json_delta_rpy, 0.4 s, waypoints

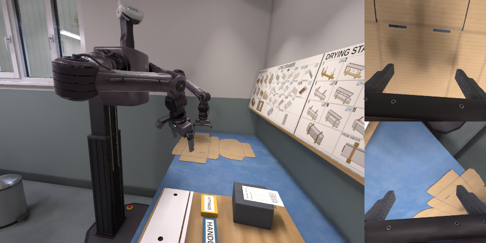R 382 -165 181, 8 43 -90, -73 64 24, 110. L 442 375 57, 0 0 -100, 100 -4 0, 110. Base. Camera 497 -876 437, -16 96 -22, 98 17 3

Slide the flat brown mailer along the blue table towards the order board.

{"right": {"position": {"x": 0.7, "y": 0.1, "z": -0.2}, "rotation": {"roll": 0.0, "pitch": 0.1, "yaw": 0.0}}, "left": {"position": {"x": 1.7, "y": -0.8, "z": -44.7}, "rotation": {"roll": 0.0, "pitch": -0.2, "yaw": -0.1}, "grip": 0.79}}
